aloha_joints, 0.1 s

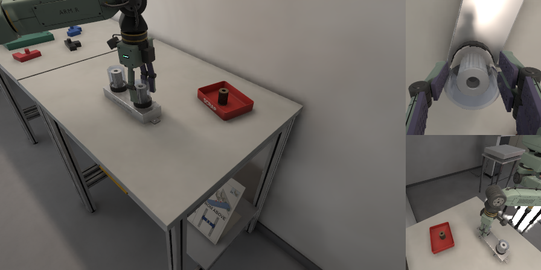R joints -79 104 84 85 -103 -98 45, 682 324 932, 0 0 -100, 79 61 0, 58. Torso joints 614. Base. Camera 534 -311 1326, 37 65 -66, 89 -46 5
[-1.383, 1.815, 1.458, 1.485, -1.805, -1.702, 0.781, 0.48, 0.614, 0.000, 0.000, 0.000]

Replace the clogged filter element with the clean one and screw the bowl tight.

[-1.386, 1.847, 1.492, 1.484, -1.840, -1.671, 0.283, 0.48, 0.613, 0.000, 0.000, 0.000]
